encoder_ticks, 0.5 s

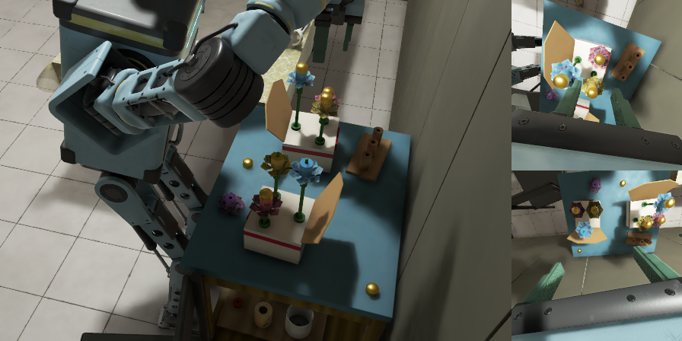R joints 143 33 -85 88 -56 115 -116, 396 -174 559, 0 0 -100, 0 100 0, 110. L joints 124 30 -92 99 108 -94 -25, 444 111 359, 0 -1 -100, 100 -10 0, 47. Torso joints 491. Base. Camera 363 -951 1055, -7 67 -74, 99 11 1
3674,2421,1080,3045,1415,3359,732,110,3454,2384,999,3180,3279,976,1761,47,491,0,0,2048

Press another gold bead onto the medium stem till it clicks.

3674,2423,1081,3048,1415,3358,733,110,3454,2383,999,3180,3280,975,1762,47,491,0,0,2134
